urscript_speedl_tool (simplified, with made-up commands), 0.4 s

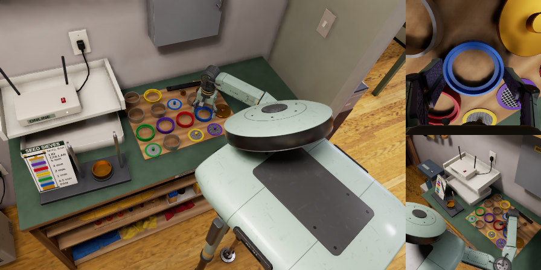R 127 1137 985, 0 100 0, 92 0 -38, 88. Base. Camera 1975, 8 80 59, 99 -11 0

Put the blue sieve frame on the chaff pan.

speedl(in_tool([-0.059, -0.010, -0.075, 0.00, 0.00, 0.00]), a=5)
rq_move(83)
set_base([0.000, 0.000, 0.000])
